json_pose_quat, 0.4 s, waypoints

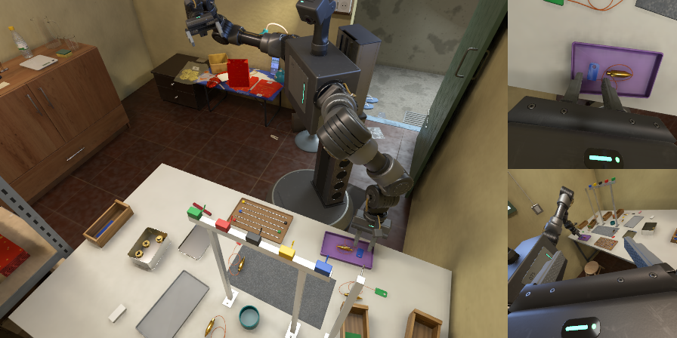R 470 -141 476, -11 97 -23, 99 8 -13, 110. L 121 650 39, 17 20 -97, 76 -65 0, 36. Base. Camera 560 1056 945, -14 -68 -72, -97 25 -5
{"right": {"position": [0.470, -0.141, 0.476], "rotation": [0.490, -0.560, -0.549, -0.382], "gripper": 0.110}, "left": {"position": [0.121, 0.650, 0.039], "rotation": [0.055, -0.902, -0.412, -0.120], "gripper": 0.036}, "base": [0.000, 0.000, 0.000]}

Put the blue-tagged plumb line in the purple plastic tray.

{"right": {"position": [0.470, -0.142, 0.476]}, "left": {"position": [0.115, 0.641, 0.125], "rotation": [0.066, -0.900, -0.408, -0.141]}}
